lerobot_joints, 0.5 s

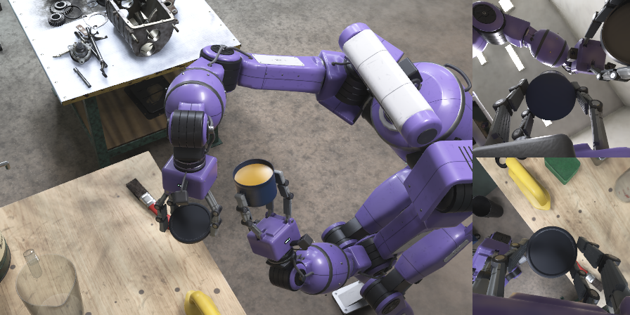R joints 138 50 -65 74 -80 101 17, 683 8 148, 10 14 -98, 66 -75 -4, 91. L joints 52 -10 13 116 -51 55 -86, 533 17 185, 12 -42 90, 93 36 4, 83. Torso joints 254. Camera 992 798 1335, -30 -58 -76, -88 47 0
{"right_j1.pos": 138.2, "right_j2.pos": 49.7, "right_j3.pos": -65.4, "right_j4.pos": 74.1, "right_j5.pos": -79.9, "right_j6.pos": 101.2, "right_j7.pos": 17.4, "right_grip.pos": 71, "left_j1.pos": 52.4, "left_j2.pos": -9.8, "left_j3.pos": 12.7, "left_j4.pos": 115.6, "left_j5.pos": -50.7, "left_j6.pos": 54.9, "left_j7.pos": -86.1, "left_grip.pos": 65, "t1.pos": 254.2}

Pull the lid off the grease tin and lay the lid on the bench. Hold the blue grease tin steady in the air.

{"right_j1.pos": 131.8, "right_j2.pos": 46.0, "right_j3.pos": -69.5, "right_j4.pos": 72.1, "right_j5.pos": -85.3, "right_j6.pos": 96.5, "right_j7.pos": 15.5, "right_grip.pos": 63, "left_j1.pos": 52.5, "left_j2.pos": -9.8, "left_j3.pos": 12.7, "left_j4.pos": 115.7, "left_j5.pos": -50.8, "left_j6.pos": 54.7, "left_j7.pos": -86.0, "left_grip.pos": 57, "t1.pos": 254.3}
